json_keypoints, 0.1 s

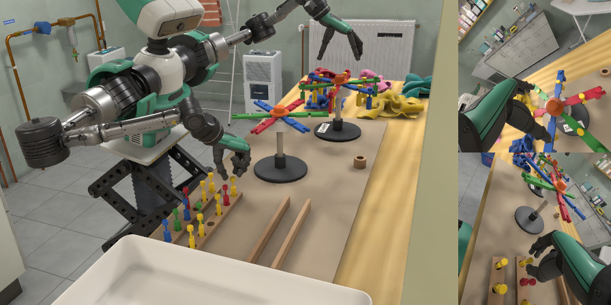R 410 -244 92, -1 0 -100, 51 86 0, 21, tips 15 28 124, 24 65 126, 6 64 126, -10 40 66, -21 39 60. L 562 274 266, 0 -1 -100, -98 -18 0, 96, tips 15 12 123, 21 -106 124, 4 -106 125, -13 -107 122, -28 -104 102. Base. Camera 851 -1135 640, -40 80 -44, 91 42 -7
{"right": {"points": [411.5, -244.4, 212.5, 399.8, -261.7, 92.5, 420.8, -226.3, 92.5], "thumb": [15.4, 28.4, 124.3], "index": [23.8, 64.5, 125.8], "middle": [6.2, 64.5, 125.5], "ring": [-9.8, 40.3, 66.2], "little": [-21.4, 39.3, 59.6]}, "left": {"points": [561.8, 275.1, 386.3, 505.0, 264.0, 266.2, 619.2, 284.6, 266.3], "thumb": [15.1, 12.0, 123.1], "index": [21.1, -105.7, 124.2], "middle": [4.0, -106.2, 125.3], "ring": [-12.5, -106.9, 121.5], "little": [-28.1, -104.4, 102.2]}, "base": [0.0, 0.0, 0.000]}

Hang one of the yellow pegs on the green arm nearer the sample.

{"right": {"points": [412.2, -244.2, 205.4, 400.5, -261.5, 85.5, 421.6, -226.0, 85.4], "thumb": [15.2, 27.9, 124.1], "index": [23.7, 64.6, 125.9], "middle": [6.2, 64.7, 125.6], "ring": [-10.6, 40.3, 65.8], "little": [-20.9, 38.9, 59.4]}, "left": {"points": [561.7, 275.2, 386.3, 504.9, 264.0, 266.3, 619.0, 284.7, 266.4]}, "base": [0.1, 0.0, 0.000]}
